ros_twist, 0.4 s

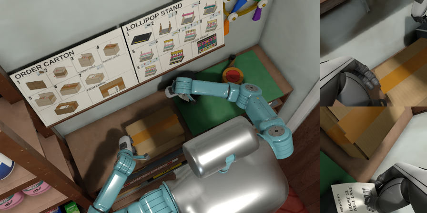R 537 -111 163, 35 -58 -74, 34 81 -47, 0, tips 16 42 123, 21 56 124, 4 50 125. L 372 212 169, 7 -25 -97, -100 2 -7, 32, tips 15 -23 124, 21 -70 125, 4 -70 125. Base. Camera -167 264 1648, 40 -15 -90, -45 -89 -5

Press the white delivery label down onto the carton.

right_twist: {linear: {x: -0.096, y: 0.074, z: 0.066}, angular: {x: -0.11, y: 0.07, z: -1.23}}
right_gripper: {position: 0.000}
right_thumb: {thumb_x: 0.000, thumb_y: 0.000, thumb_z: 0.000}
right_index: {index_x: 0.000, index_y: 0.000, index_z: 0.000}
right_middle: {middle_x: 0.000, middle_y: 0.000, middle_z: 0.000}
left_twist: {linear: {x: 0.000, y: 0.000, z: 0.000}, angular: {x: 0.00, y: 0.00, z: 0.00}}
left_gripper: {position: 0.032}
left_thumb: {thumb_x: 0.000, thumb_y: 0.000, thumb_z: 0.000}
left_index: {index_x: 0.000, index_y: 0.000, index_z: 0.000}
left_middle: {middle_x: 0.000, middle_y: 0.000, middle_z: 0.000}
cmd_vel: {linear: {x: 0.000, y: 0.000}, angular: {z: 0.000}}
